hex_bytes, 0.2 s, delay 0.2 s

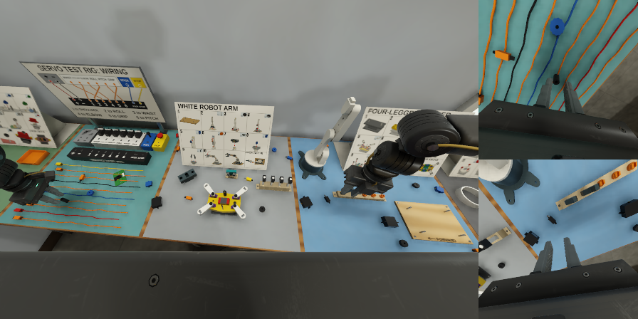R 393 533 233, 0 100 0, 95 0 -32, 23. L -750 629 247, 0 100 -1, 17 -1 -99, 24. Base. Head 0 55. Camera 1478, 0 82 57, 100 0 0

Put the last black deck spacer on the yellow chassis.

800800800800800800CAD7F57E2841800800800C91800800800800800
